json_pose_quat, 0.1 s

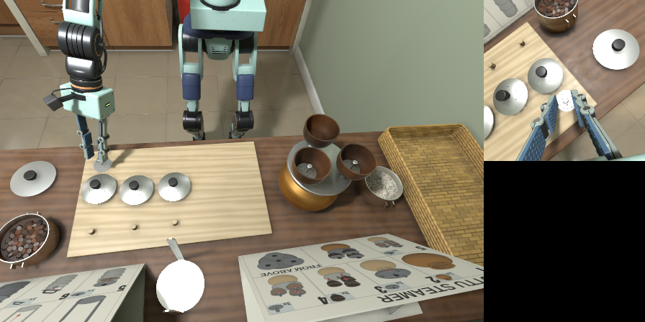R 614 -350 70, 39 -15 -91, -36 -93 0, 29. Camera 1025 -44 684, -52 12 -85, 8 99 9
{"arm": {"position": [0.614, -0.350, 0.070], "rotation": [0.041, 0.961, -0.176, 0.210], "gripper": 0.029}}

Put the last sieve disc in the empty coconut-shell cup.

{"arm": {"position": [0.618, -0.351, 0.054], "rotation": [0.042, 0.960, -0.176, 0.211]}}
